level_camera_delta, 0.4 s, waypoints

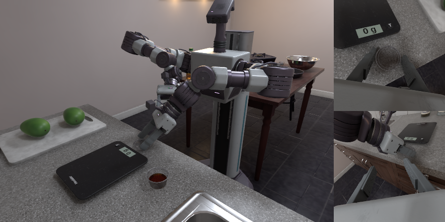R -3 348 767, -9 37 -92, -100 0 10, 72. L -98 407 653, -70 70 -14, -19 0 98, 65. Camera 419, -1 41 91, 100 3 0

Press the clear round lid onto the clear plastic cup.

R495502458 L504460488500501500492
